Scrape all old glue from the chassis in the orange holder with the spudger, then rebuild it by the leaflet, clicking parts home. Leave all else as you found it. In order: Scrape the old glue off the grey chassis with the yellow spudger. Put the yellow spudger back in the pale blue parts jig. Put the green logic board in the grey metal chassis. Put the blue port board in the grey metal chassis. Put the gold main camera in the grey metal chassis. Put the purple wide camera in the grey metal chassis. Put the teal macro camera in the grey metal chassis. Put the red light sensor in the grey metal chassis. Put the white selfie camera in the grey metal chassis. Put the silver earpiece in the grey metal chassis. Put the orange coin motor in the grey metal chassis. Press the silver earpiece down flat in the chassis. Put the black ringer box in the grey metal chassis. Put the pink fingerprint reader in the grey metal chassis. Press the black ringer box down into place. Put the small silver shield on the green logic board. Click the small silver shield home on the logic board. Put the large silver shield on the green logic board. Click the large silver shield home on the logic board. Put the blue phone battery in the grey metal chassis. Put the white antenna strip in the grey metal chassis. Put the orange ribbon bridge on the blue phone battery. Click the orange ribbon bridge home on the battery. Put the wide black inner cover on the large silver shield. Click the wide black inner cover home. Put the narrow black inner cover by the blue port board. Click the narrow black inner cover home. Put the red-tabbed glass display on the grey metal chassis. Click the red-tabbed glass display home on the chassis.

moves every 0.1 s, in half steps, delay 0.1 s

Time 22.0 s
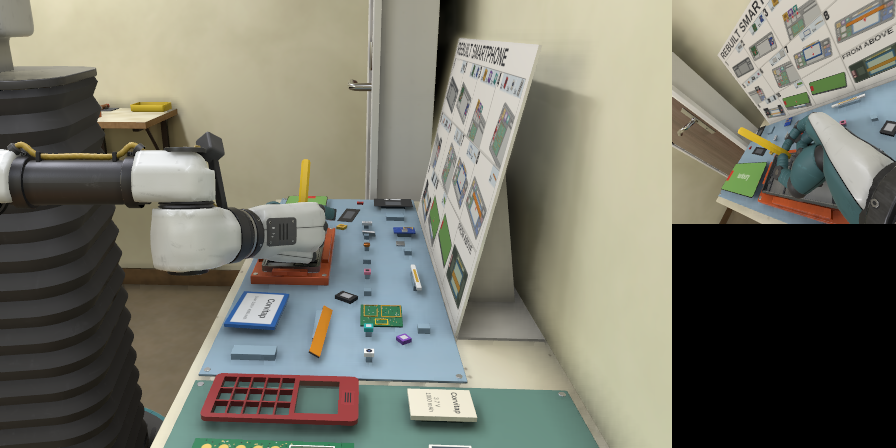C520 R484560430505525597600499495000t518537606i518557608m506545562r490543556l478541551e380528386

R490504497
R491504511
R495504522
R500502528
R500500530
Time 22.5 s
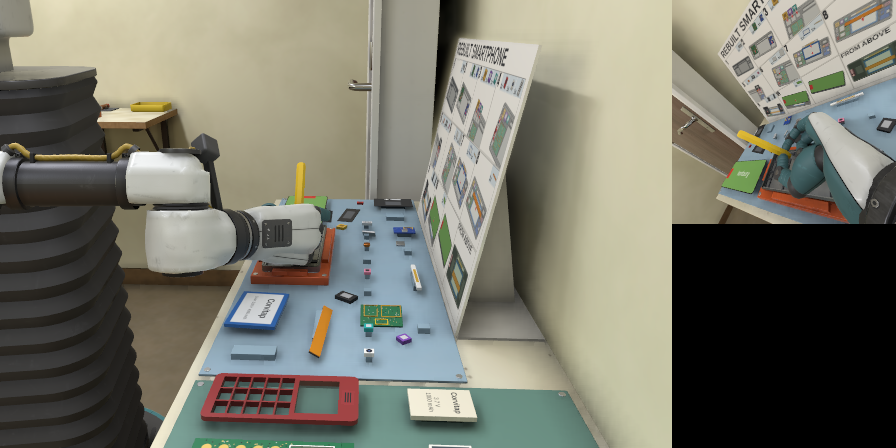C520 R483561432505526596600499495000t518537606i518557608m506545562r490543556l478541551e379528386

R500500530
R500502530
R500502530
R500500530
R500500530
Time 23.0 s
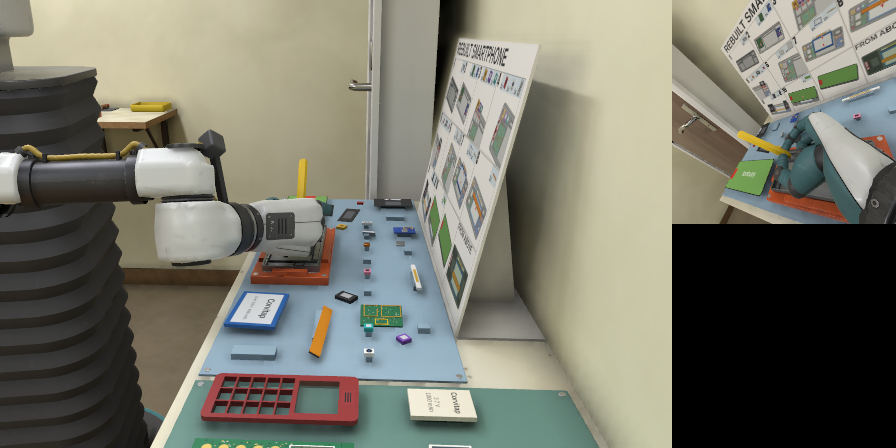C520 R483561439505526596600499495000t518537606i518557608m506545562r490543556l478541551e378531392

R500502528
R499502518
hold
hold
hold
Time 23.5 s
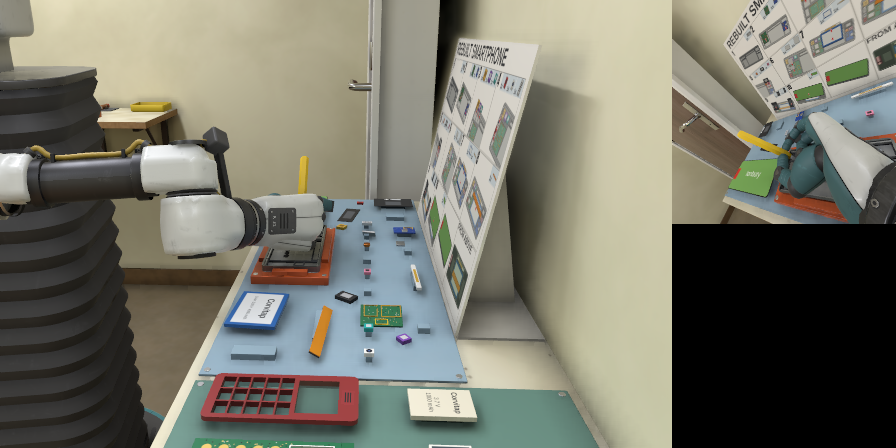C520 R483561443505526596600499495000t518537606i518557608m506545562r490543556l478541551e378533395

R496490504
R492482504
R486488503
R484502501
R488508501
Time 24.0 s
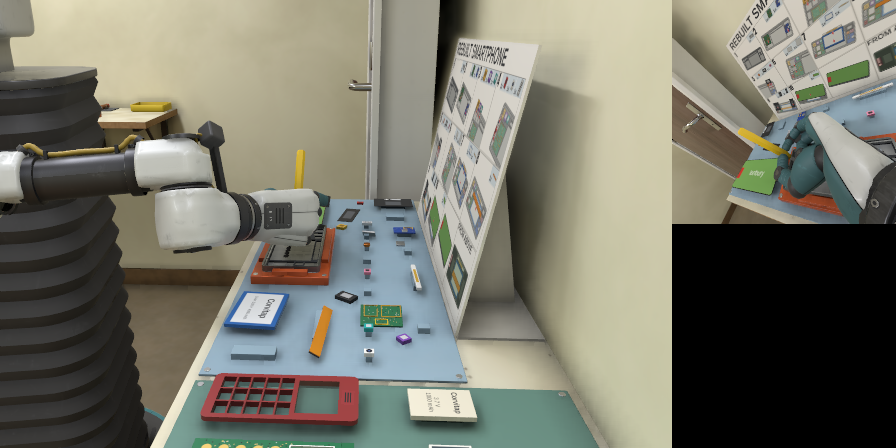C520 R481560443505526597600500495000t518537607i518557608m506545562r490543556l478541551e375533394

R496506500
R497504492
R499504482
R498504474
R498502472
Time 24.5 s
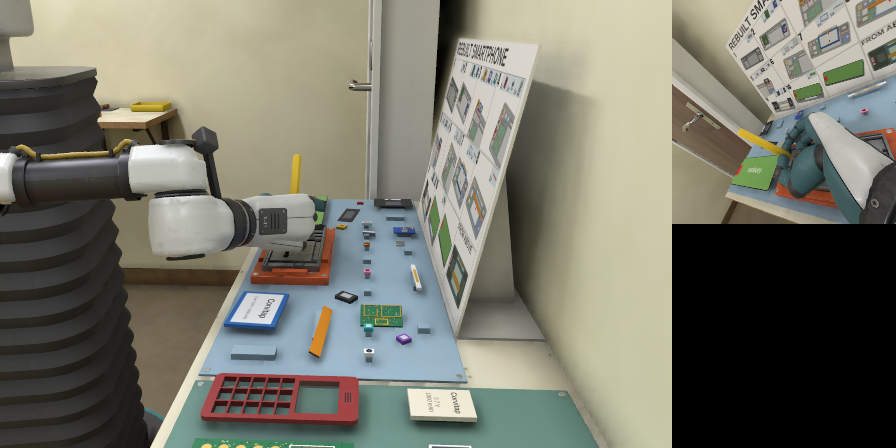C520 R481560440505526597600499495000t518537607i518557608m506545562r490543556l478541551e376531391

R496504474
R496504474
R498504474
R498502474
R498502474
